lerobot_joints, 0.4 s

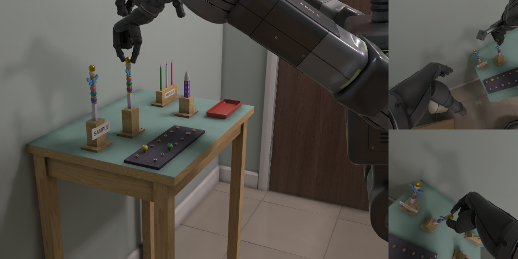R joints 123 30 -111 75 -97 66 -123, 666 -195 214, 0 0 -100, 99 -17 0, 7, tips 16 31 125, 15 63 125, 7 44 74, -10 40 66, -22 41 59. L joints 131 24 -82 90 87 -96 66, 501 54 377, 0 0 -100, -100 0 0, 96, tips 15 12 123, 21 -106 124, 4 -106 125, -13 -107 122, -28 -104 102. Torso joints 206. Camera 155 1012 507, 24 -90 -36, -96 -26 1
{"right_j1.pos": 123.0, "right_j2.pos": 30.4, "right_j3.pos": -111.5, "right_j4.pos": 75.0, "right_j5.pos": -97.4, "right_j6.pos": 65.7, "right_j7.pos": -123.2, "right_grip.pos": 8, "right_thumb_x.pos": 15.8, "right_thumb_y.pos": 31.4, "right_thumb_z.pos": 124.6, "right_index_x.pos": 15.1, "right_index_y.pos": 63.5, "right_index_z.pos": 125.2, "right_middle_x.pos": 6.7, "right_middle_y.pos": 44.0, "right_middle_z.pos": 73.9, "right_ring_x.pos": -10.0, "right_ring_y.pos": 40.4, "right_ring_z.pos": 65.8, "right_little_x.pos": -21.6, "right_little_y.pos": 40.5, "right_little_z.pos": 59.3, "left_j1.pos": 131.2, "left_j2.pos": 23.7, "left_j3.pos": -82.4, "left_j4.pos": 90.4, "left_j5.pos": 87.0, "left_j6.pos": -96.3, "left_j7.pos": 66.4, "left_grip.pos": 100, "left_thumb_x.pos": 15.0, "left_thumb_y.pos": 12.0, "left_thumb_z.pos": 123.1, "left_index_x.pos": 21.1, "left_index_y.pos": -105.6, "left_index_z.pos": 124.2, "left_middle_x.pos": 4.0, "left_middle_y.pos": -106.2, "left_middle_z.pos": 125.3, "left_ring_x.pos": -12.5, "left_ring_y.pos": -106.9, "left_ring_z.pos": 121.5, "left_little_x.pos": -28.1, "left_little_y.pos": -104.4, "left_little_z.pos": 102.2, "t1.pos": 205.7}

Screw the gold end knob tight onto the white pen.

{"right_j1.pos": 123.0, "right_j2.pos": 30.4, "right_j3.pos": -111.5, "right_j4.pos": 74.9, "right_j5.pos": -97.4, "right_j6.pos": 65.7, "right_j7.pos": -123.3, "right_grip.pos": 1, "right_thumb_x.pos": 1.7, "right_thumb_y.pos": 36.7, "right_thumb_z.pos": 124.7, "right_index_x.pos": 28.0, "right_index_y.pos": 58.6, "right_index_z.pos": 125.4, "right_middle_x.pos": 6.7, "right_middle_y.pos": 43.9, "right_middle_z.pos": 73.9, "right_ring_x.pos": -10.0, "right_ring_y.pos": 40.4, "right_ring_z.pos": 65.0, "right_little_x.pos": -21.4, "right_little_y.pos": 40.5, "right_little_z.pos": 59.4, "left_j1.pos": 131.2, "left_j2.pos": 23.7, "left_j3.pos": -82.5, "left_j4.pos": 90.4, "left_j5.pos": 87.0, "left_j6.pos": -96.3, "left_j7.pos": 66.4, "left_grip.pos": 100, "left_thumb_x.pos": 15.0, "left_thumb_y.pos": 12.0, "left_thumb_z.pos": 123.1, "left_index_x.pos": 21.1, "left_index_y.pos": -105.6, "left_index_z.pos": 124.2, "left_middle_x.pos": 4.0, "left_middle_y.pos": -106.2, "left_middle_z.pos": 125.3, "left_ring_x.pos": -12.5, "left_ring_y.pos": -106.9, "left_ring_z.pos": 121.5, "left_little_x.pos": -28.1, "left_little_y.pos": -104.4, "left_little_z.pos": 102.2, "t1.pos": 205.6}
